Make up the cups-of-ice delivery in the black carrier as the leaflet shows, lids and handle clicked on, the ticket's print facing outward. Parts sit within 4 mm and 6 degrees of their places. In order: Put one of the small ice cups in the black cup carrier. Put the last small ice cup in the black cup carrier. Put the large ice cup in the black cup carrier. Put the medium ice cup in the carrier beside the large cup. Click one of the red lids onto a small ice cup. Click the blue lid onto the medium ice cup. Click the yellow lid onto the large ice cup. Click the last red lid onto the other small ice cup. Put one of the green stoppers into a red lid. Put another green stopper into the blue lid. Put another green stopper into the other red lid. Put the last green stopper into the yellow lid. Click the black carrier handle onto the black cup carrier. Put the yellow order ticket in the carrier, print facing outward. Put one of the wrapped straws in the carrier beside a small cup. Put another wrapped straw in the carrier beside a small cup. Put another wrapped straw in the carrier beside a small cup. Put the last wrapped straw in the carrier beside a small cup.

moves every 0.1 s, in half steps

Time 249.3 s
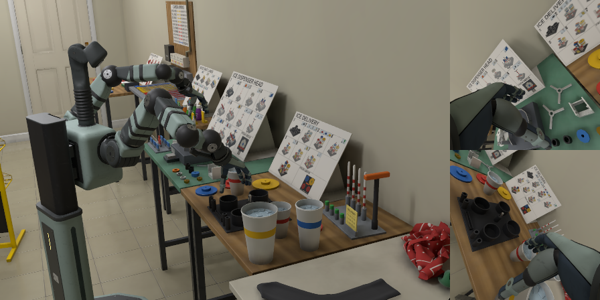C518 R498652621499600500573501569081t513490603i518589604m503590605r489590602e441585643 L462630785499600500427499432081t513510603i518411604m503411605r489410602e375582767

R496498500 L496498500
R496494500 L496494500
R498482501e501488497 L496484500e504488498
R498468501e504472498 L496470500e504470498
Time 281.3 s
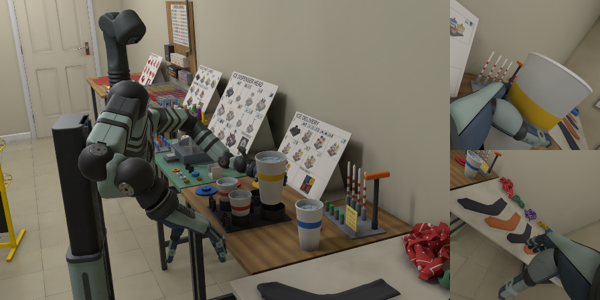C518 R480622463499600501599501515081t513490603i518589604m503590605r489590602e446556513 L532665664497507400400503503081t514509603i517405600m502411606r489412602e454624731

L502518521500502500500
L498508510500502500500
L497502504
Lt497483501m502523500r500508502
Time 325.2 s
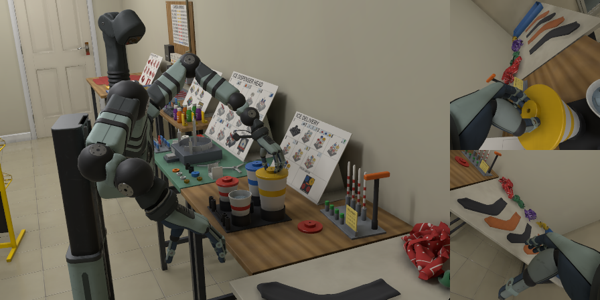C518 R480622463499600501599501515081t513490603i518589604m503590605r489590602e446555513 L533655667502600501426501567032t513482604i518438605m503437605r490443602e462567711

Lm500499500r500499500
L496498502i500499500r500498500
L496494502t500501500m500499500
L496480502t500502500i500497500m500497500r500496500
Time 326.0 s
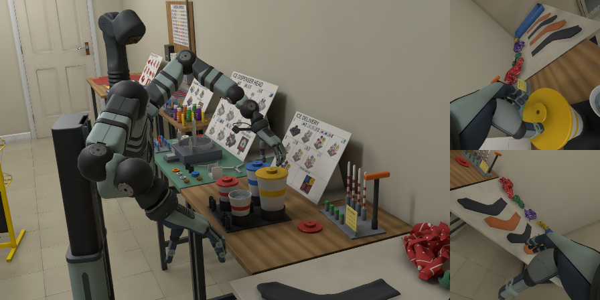C518 R480622463499600501599501515081t513490603i518589604m503590605r489590602e446555513 L533648667502600501426501567053t513492604i518427606m503427605r490430602e459563711

L498488501
Li500501500
hold
hold
hold
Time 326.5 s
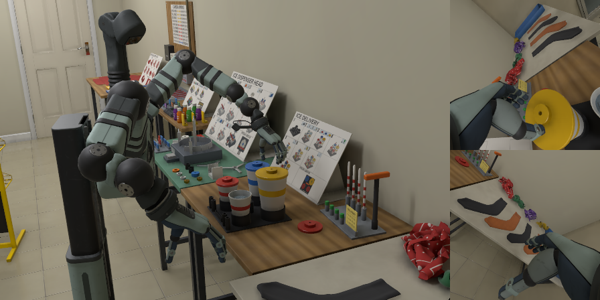C518 R480622463499600501599501515081t513490603i518589604m503590605r489590602e446555513 L533646667502600501426501567054t513494604i518428606m503427605r490427602e458563711

B500499505
B499498514
B499496524
B499494533
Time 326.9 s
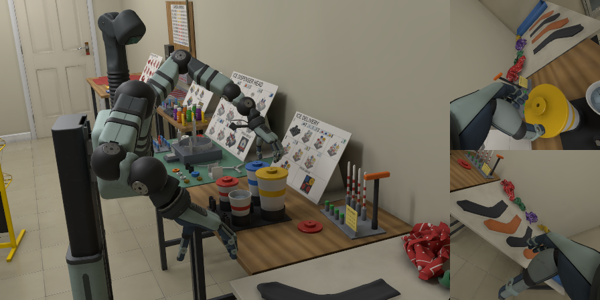C518 R487622466499600501598501519081t513490603i518589604m503590605r489590602e449556514 L530646672502600501423501563054t513494604i518428606m503427605r490427602e455563712

B499493542
B498492551
B498490559
B498488566
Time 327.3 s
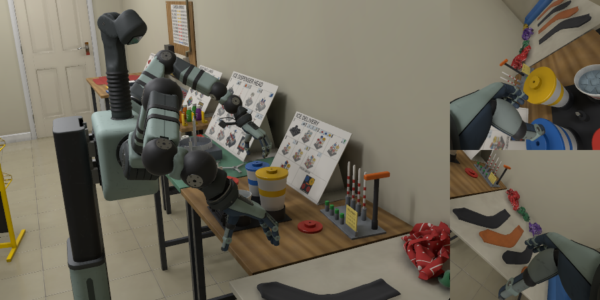C518 R510622477499600501594501535081t513490603i518589604m503590605r489590602e463556518 L519646687502600502414501550054t513494604i518428606m503427605r490427602e440563714

L496498502 B498488572
B497488576
B497487579
B498486581
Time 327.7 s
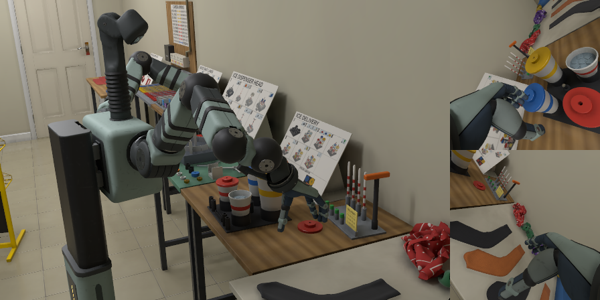C518 R538622498499600500583501555081t513490603i518589604m503590605r489590602e483556527 L500646706501600502404501530054t513494604i518428606m503427605r490427602e417563714

B498486583
B498486583
B497486581
B497487577
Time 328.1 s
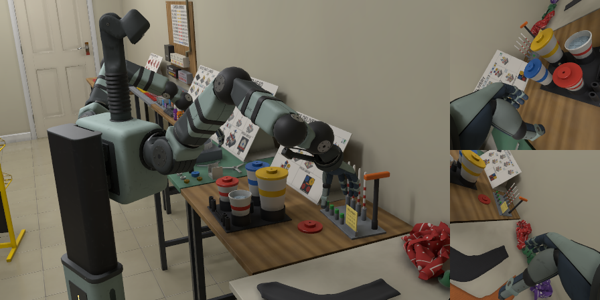C518 R563623528499600500568501574081t513490603i518589604m503590605r489590602e502556543 L475646719501600502400501506054t513494604i518428606m503427605r490427602e392563708

B498488574
B498488569
B498489563
B498491555
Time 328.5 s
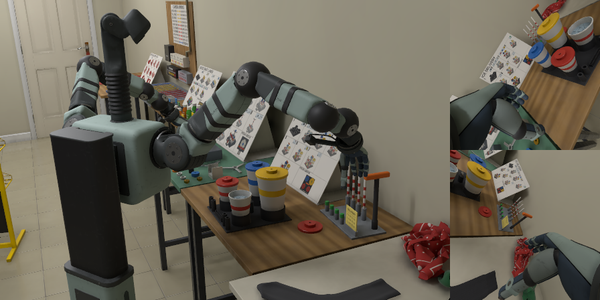C518 R577622556499600500552501586081t513490603i518589604m503590605r489590602e515555559 L453646726500600502401501486054t513494604i518428606m503427605r490427602e373563698

B499492547
B499493539
B499495530
B499497520
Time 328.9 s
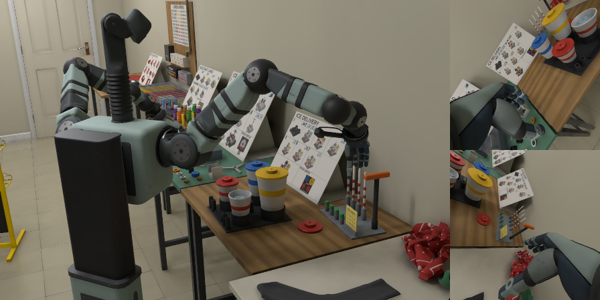C518 R582622572499600500542501591081t513490603i518589604m503590605r489590602e521555570 L441646728500600502403501475054t513494604i518428606m503427605r490427602e364563690

B499499509
hold
hold
hold
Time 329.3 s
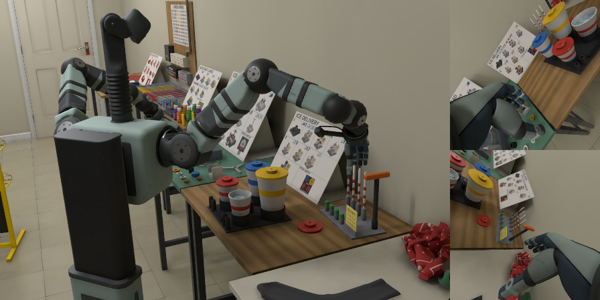C518 R582622573499600500542501591081t513490603i518589604m503590605r489590602e521555571 L439646728500600502403501474054t513494604i518428606m503427605r490427602e362563689

hold
Ri500501500
Rt500496499i500505498m500502499r500501500
Rt500489494i500512493m500509495r500506497
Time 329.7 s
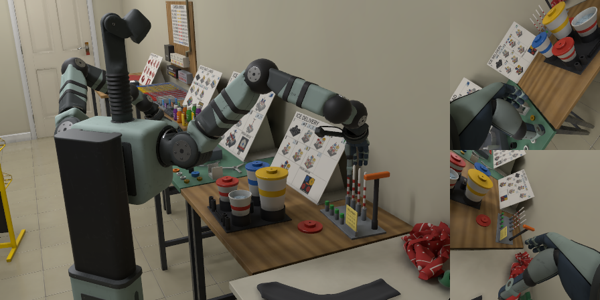C518 R582622573499600500542501591081t512488603i518591603m503591605r489591602e521556571 L439646728500600502403501474054t513494604i518428606m503427605r490427602e362563689

Rt499484490i500516490m500514491r500511494
Rt499484488i500515489m500515489r500517488
Ri500512490m500511491
Rt499494494i500509491m500508493r500507494
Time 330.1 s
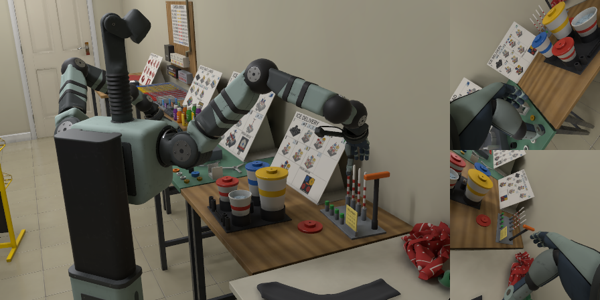C518 R582622573499600500542501591081t512471591i518608593m503607593r489607591e521556571 L439646728500600502403501474054t513494604i518428606m503427605r490427602e362563689

Rt501497497i500504495r500505495
hold
R495502503t501501502i500495504m500498503r500497502
R493512513500496500500t501505505i500492507m500494506r500492507
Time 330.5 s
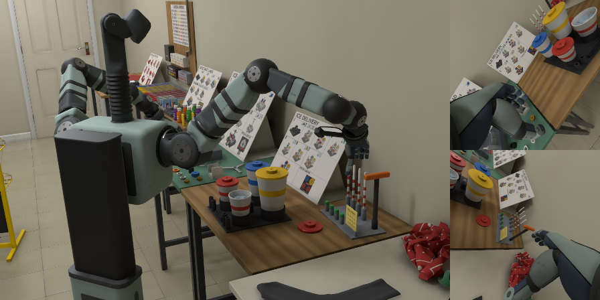C518 R582623573499600500541501591081t512470590i518608591m503609592r489608590e521555571 L439646728500600502403501474054t513494604i518428606m503427605r490427602e362563689

R490528530500492500500t500509507i500489508m500491507r500489509
R484546548500490500500t500511508i500489508m500489508r500489508
R480560562500486500500i500489507m500489507r500489507
R479568569500484500500t500506504i500489507m500489507r500489505
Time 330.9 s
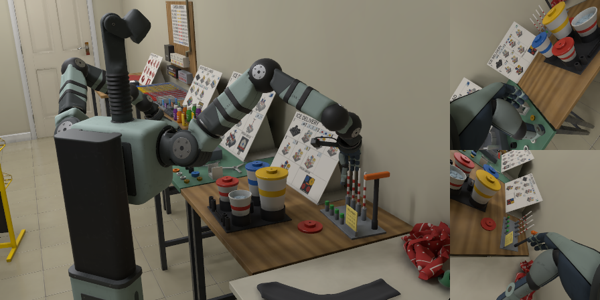C518 R579634584499600500533501594081t513481599i518595601m503596602r489595600e524557580 L439646728500600502403501474054t513494604i518428606m503427605r490427602e362563689

R478570572500484500500t500505502i500489505m500489504r500495503
R476570573499484498500t500505503i500494503m500495503r500496502
R476570573501484497500t500507503i500496501m500496501r500496501
R476570573502484499500t500507503m500497500
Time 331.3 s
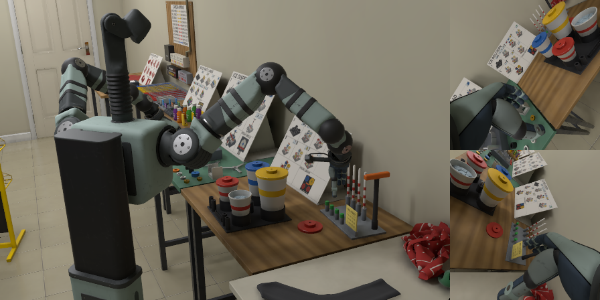C518 R575649600500600500522500598081t512488602i518586605m503588605r489588602e528561591 L439646728500600502403501474054t513494604i518428606m503427605r490427602e362563689

R476570573500484500500t500506502m500497500
R478570572500484500500
R479570573500484500500
R477570574502484499500t500502501i500499501m500499501r500499500
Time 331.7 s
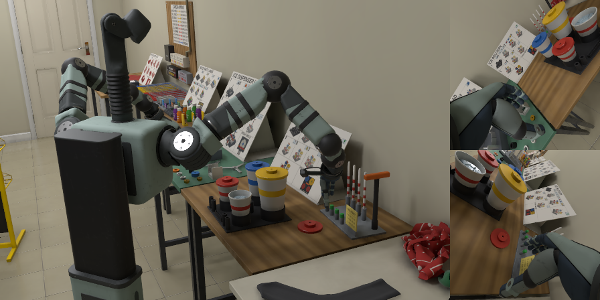C518 R571665616499600500510501599081t512492604i518586605m503586605r489587602e532568600 L439646728500600502403501474054t513494604i518428606m503427605r490427602e362563689

R476570573502484499500t500501500i500500501m500500501r500500499
R476570573502484499500m500501500r500500499
R478568572499484498500m500500499r500501500
R481564568499484498500
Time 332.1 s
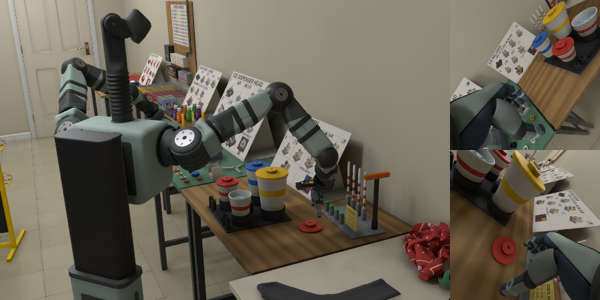C518 R566680632500600499498501600080t513493604i517584606m503586605r489587602e535578609 L439646728500600502403501474054t513494604i518428606m503427605r490427602e362563689

R482556561502486499500
R486542543502490499500
R490526525
R494512514502498499500
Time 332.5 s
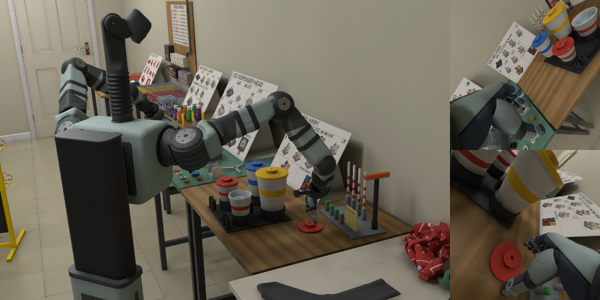C518 R564689640500600500492500600080t512493604i517584606m503586605r489587602e536586614 L440646728500600502403501474054t513494604i518428606m503427605r490427602e362563689

R495504507500498500500
hold
hold
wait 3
R496496497
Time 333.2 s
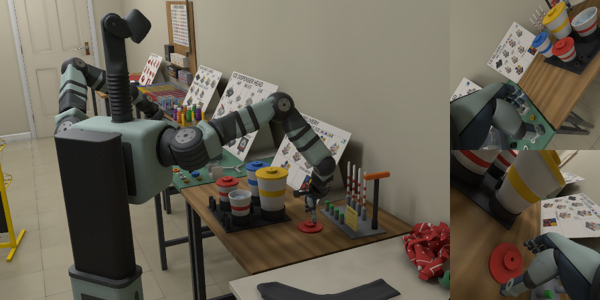C518 R564689641500600500491500600080t513493604i517584606m503586605r489587602e536587614 L439646728500600502403501474054t513494604i518428606m503427605r490427602e362563689

hold
hold
R491512509502500499500t500502500i500502499m500498500r500499500
R487526518t500507501i500499500m500495501r500496500
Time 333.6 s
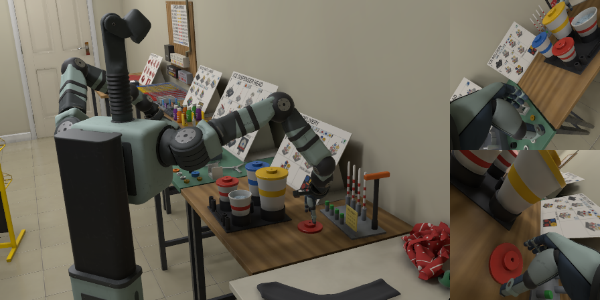C518 R563690641500600500491500600079t513493604i517584606m503586605r489587602e536587615 L439646728500600502403501474054t513494604i518428606m503427605r490427602e362563689

R488532513t500510501i500496500m500492501r500492500
R496530504t500511500i500494499m500490500r500490500
R497522499t500512500i500495499m500489500r500489500
R499512498t500511500m500489500r500489500
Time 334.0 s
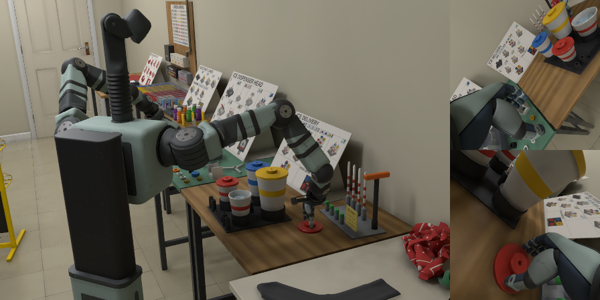C518 R562697643500600500491500600057t513506604i517576606m503575605r490576602e537592616 L439646728500600502403500474054t513494604i518428606m503427605r490427602e362563689

Rt500511500i500496499m500489500r500489500
R497498499t500511500i500493499m500488500r500489500
Rt500510500i500491500m500489500r500489500
Rt500498500i500490500m500499500r500495500
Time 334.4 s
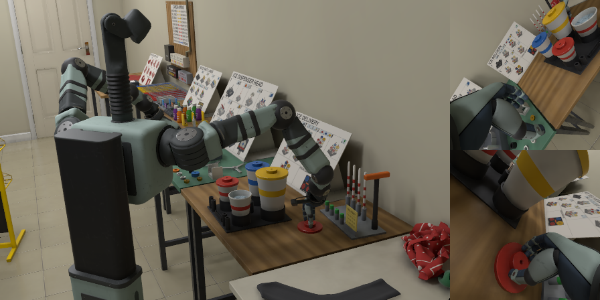C518 R562697643500600500491500600038t513516605i517569605m503563606r490563602e537593616 L439646728500600502403501474054t513494604i518428606m503427605r490427602e362563689

Ri500489500r500495500
Rt500506499i500498500m500496499r500498500
Rt501519496i500495499m500492498
Rt502529491i500490497m500489497
